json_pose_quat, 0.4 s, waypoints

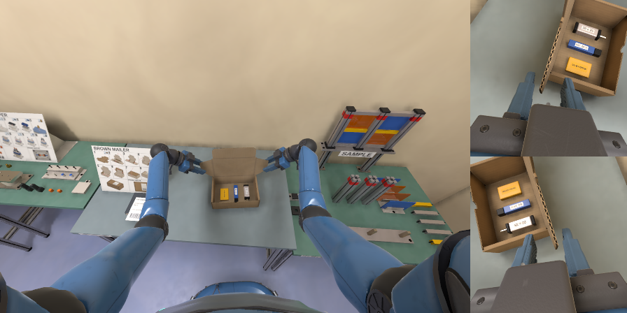R 646 -191 165, 16 66 -74, 98 -18 5, 40. L 648 134 165, 15 -66 -74, -98 -17 -6, 40. Base. Camera 109 -4 869, 65 -3 -76, -5 -100 0
{"right": {"position": [0.646, -0.191, 0.165], "rotation": [0.213, -0.710, -0.604, -0.294], "gripper": 0.040}, "left": {"position": [0.648, 0.134, 0.165], "rotation": [0.214, 0.705, -0.608, 0.294], "gripper": 0.040}, "base": [0.000, 0.000, 0.000]}

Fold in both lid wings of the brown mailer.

{"right": {"position": [0.645, -0.190, 0.164], "rotation": [0.212, -0.710, -0.603, -0.294], "gripper": 0.000}, "left": {"position": [0.648, 0.134, 0.164], "rotation": [0.215, 0.705, -0.609, 0.294], "gripper": 0.000}}
